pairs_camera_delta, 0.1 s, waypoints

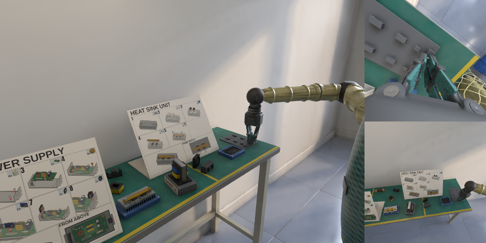R 367 93 1308, 2 94 34, 84 16 -51, 8. Base. Camera 566, -2 -94 -33

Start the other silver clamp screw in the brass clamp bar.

position x=+0 y=-1 z=-1 rotation rx=-0.2 ry=+0.6 rz=+0.3 grip=-7 | base forward=+0 left=+0 turn_left=+0.0
